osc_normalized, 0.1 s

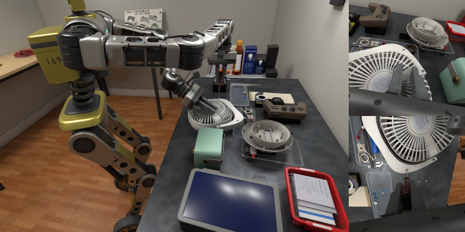R 541 -64 903, -2 0 -100, -97 26 2, 14. L 454 -196 840, 69 -52 -51, -61 -80 -1, 16. Base. Camera 184 -796 1271, 15 81 -57, 97 -24 -8

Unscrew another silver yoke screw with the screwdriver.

[-0.004, 0.000, -0.010, 0.000, -0.002, 0.163, 0.99, 0.000, 0.000, 0.000, 0.000, 0.000, 0.000, 0.71, 0.000, 0.000, 0.000]
